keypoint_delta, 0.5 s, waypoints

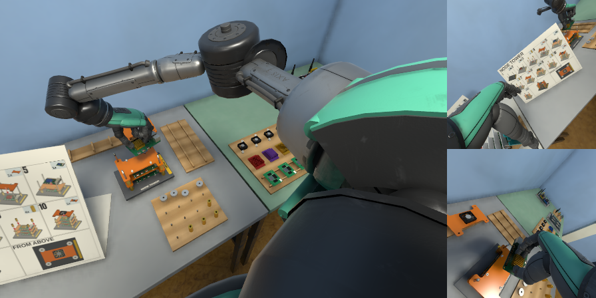R -232 440 424, 3 100 -4, 68 1 73, 21, tips 14 28 124, 24 63 126, 6 64 125, -10 43 56, -22 42 51. L -521 281 -92, 0 100 0, 30 0 -95, 96, tips 15 12 123, 21 -106 124, 4 -106 125, -13 -107 122, -28 -104 102. Base. Head -46 46. Camera 595, 2 74 67, 100 -3 0

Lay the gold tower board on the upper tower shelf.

R480516484514501512500499483t503517496i498489497m500493497r500500500l501499500 L500500500 B500500500
